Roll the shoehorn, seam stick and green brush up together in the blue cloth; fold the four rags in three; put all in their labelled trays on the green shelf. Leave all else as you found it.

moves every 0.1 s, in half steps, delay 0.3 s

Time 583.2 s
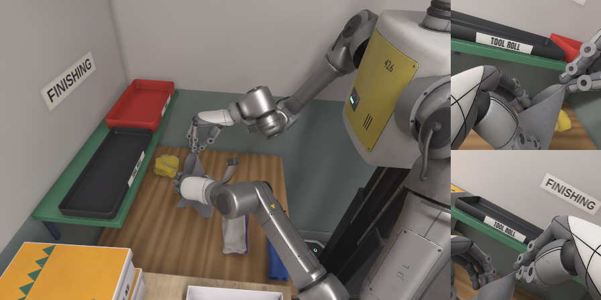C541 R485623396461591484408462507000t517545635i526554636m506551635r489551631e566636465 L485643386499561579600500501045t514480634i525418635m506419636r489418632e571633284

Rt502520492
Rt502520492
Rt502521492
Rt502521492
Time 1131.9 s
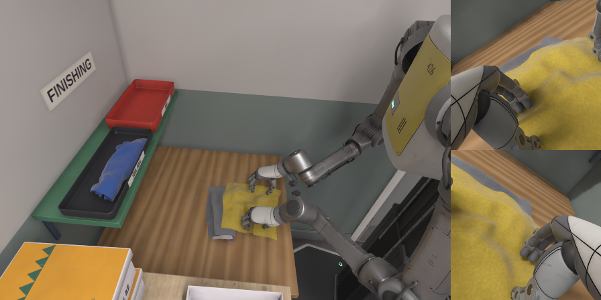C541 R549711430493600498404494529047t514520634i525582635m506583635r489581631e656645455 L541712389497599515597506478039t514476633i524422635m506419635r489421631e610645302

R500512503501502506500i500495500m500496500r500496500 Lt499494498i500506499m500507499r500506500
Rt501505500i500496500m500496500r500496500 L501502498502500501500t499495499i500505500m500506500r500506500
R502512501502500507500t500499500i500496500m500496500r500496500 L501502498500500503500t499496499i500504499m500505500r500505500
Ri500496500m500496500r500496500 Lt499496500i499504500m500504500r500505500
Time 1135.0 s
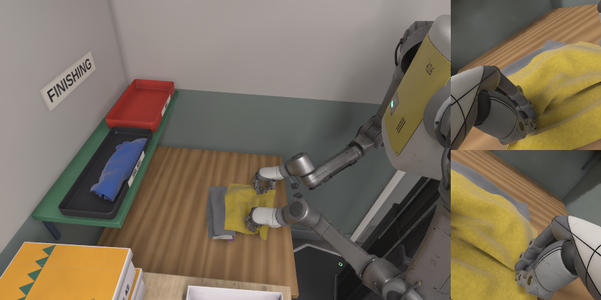C541 R549712431486599500405487528000t517542632i524555635m506556635r489552632e659645453 L541712389491598516597512479000t518455633i525440635m506439635r489444631e613645303

Rt501514495i498491496 Lt501485494
Rt501514495i498490496m499494498 L501504498t501486494i499508497m499507498
R503504500t501514495 Lt501486494
Rt501514495i497489496m500494498 Lt501486494
Rt501514494m500494497 Lt501486494
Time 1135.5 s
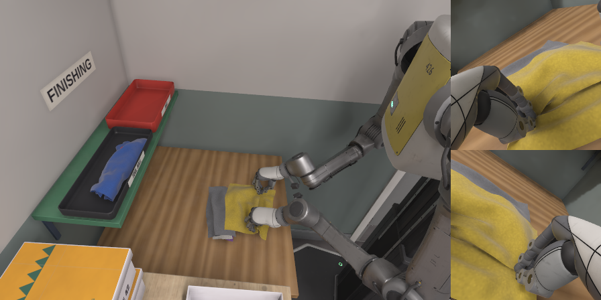C541 R549712431486599500405487528000t518544632i524552635m507554635r489552632e659645453 L541712389491598516597513479000t518453632i524444634m507439634r489445631e613645303

Rt501514495i496488495m500495498 L502504497t501486494
Rt501515494 Lt501486494
Rt501515495 Lt501486494
Rt501515494i498487494 Lt501486494
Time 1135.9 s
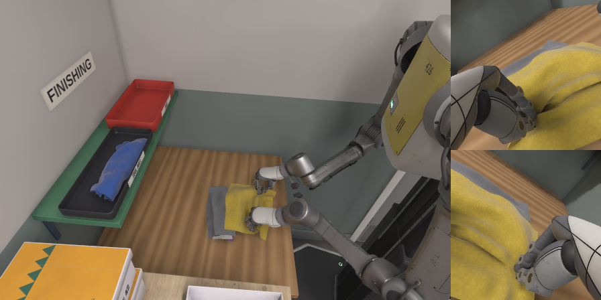C541 R549712430486599500405487528000t518545632i524553635m506550634r489552632e659645453 L541712390491598516597513479000t518453632i525444634m506439635r489445631e613645303

Rt501515494 Lt501486494r500501500
Rt501515494i498486494m500496498 Lt501486494
R502502501t501515494 L502502497t501486494e494500495
R503498502t501515494 L502498497t501486494
R502494501t501515494 L500494497t501486494
R502490501t501515494 L501492498t501486494
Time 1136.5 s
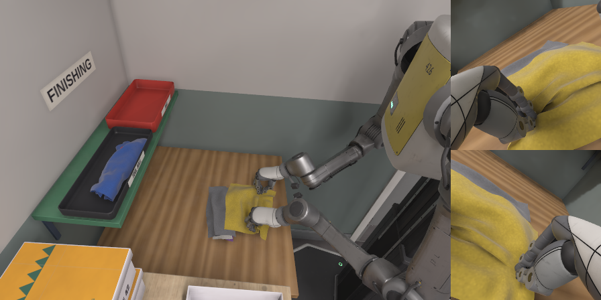C541 R549712430486599500405487528000t518545632i523554635m506550634r489552632e659645453 L541712390491598516597513479000t518453632i525444634m506439635r489445631e613645303

R501488498t501515494e498498509 L501490498t501486494
R503488500t501515494 L503488500t501486494
R502486501t501515494 L503486500t501486494
R500486500t501515494 L503486500t501486494
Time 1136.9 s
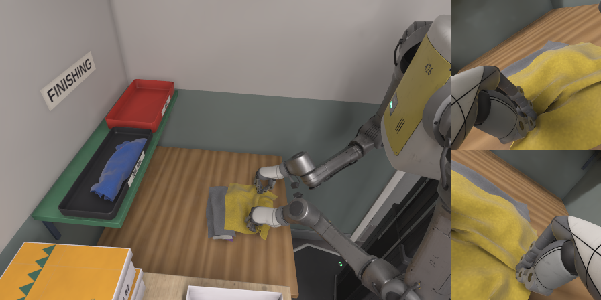C541 R549711431487599500405487529000t518545632i521554636m506548633r489552632e660645453 L541711389491598516597512479000t518453632i525444634m506440635r489445631e613645302

R501486498t501515494 L501486498t501486494
R501486498t501515494 L500486500t501486494
R501484498t501515494i500488494m500500499r500504500 L500486500t501486494
R501484498t501515494 L503484500t501486494
